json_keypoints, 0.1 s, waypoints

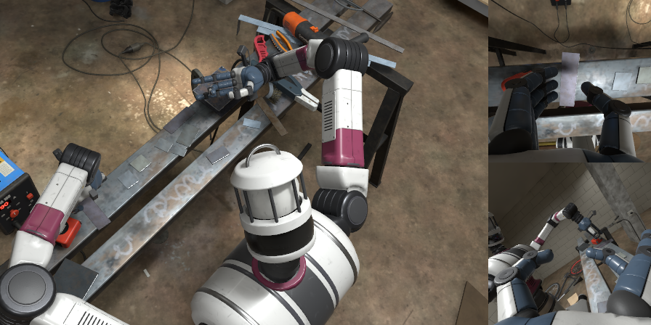R 527 -322 207, 12 97 22, 84 2 -55, 47, tips 0 -33 129, 23 103 129, 0 31 131, -23 103 129. L 630 74 70, 23 -4 -97, -13 -99 1, 36, tips 0 28 145, 23 -26 146, 0 -26 146, -23 -26 146. Camera 3 366 1288, 27 -45 -85, -77 -64 9
{"right": {"points": [513.3, -437.7, 180.8, 499.6, -322.4, 225.6, 555.2, -320.8, 189.1], "thumb": [0.0, -32.9, 129.1], "index": [23.0, 102.6, 129.0], "middle": [0.0, 31.3, 130.5], "ring": [-23.0, 102.6, 129.0]}, "left": {"points": [602.5, 79.3, 186.3, 626.2, 46.3, 69.9, 633.8, 102.3, 69.3], "thumb": [0.0, 27.8, 144.6], "index": [23.0, -26.4, 146.5], "middle": [0.0, -26.4, 146.5], "ring": [-23.0, -26.4, 146.5]}}

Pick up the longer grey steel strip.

{"right": {"points": [512.9, -438.0, 180.5, 499.2, -322.7, 225.4, 554.6, -321.0, 189.0], "thumb": [0.0, -33.0, 129.0], "index": [23.0, 102.9, 128.7], "middle": [0.0, 31.0, 131.1], "ring": [-23.0, 102.9, 128.7]}, "left": {"points": [644.6, 71.6, 156.9, 641.9, 42.7, 37.0, 649.6, 99.0, 36.7], "thumb": [0.0, 28.2, 144.7], "index": [23.0, -26.8, 146.6], "middle": [0.0, -26.8, 146.6], "ring": [-23.0, -26.8, 146.6]}}
